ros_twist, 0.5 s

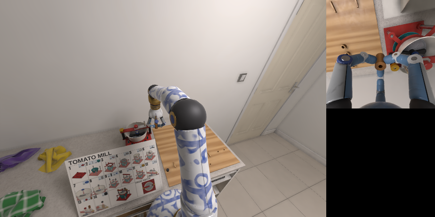R 542 14 1112, 0 1 -100, 65 76 1, 18, tips 0 -18 131, 14 8 132, -15 8 131. Base. Camera 24 125 1621, 78 -24 -57, -30 -96 0

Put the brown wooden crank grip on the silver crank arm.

twist: {linear: {x: 0.105, y: 0.123, z: 0.084}, angular: {x: -0.01, y: 0.01, z: 0.00}}
gripper: {position: 0.003}
thumb: {thumb_x: 0.000, thumb_y: 0.000, thumb_z: 0.000}
index: {index_x: 0.000, index_y: 0.000, index_z: 0.000}
middle: {middle_x: 0.000, middle_y: 0.000, middle_z: 0.000}
cmd_vel: {linear: {x: 0.000, y: 0.000}, angular: {z: 0.000}}
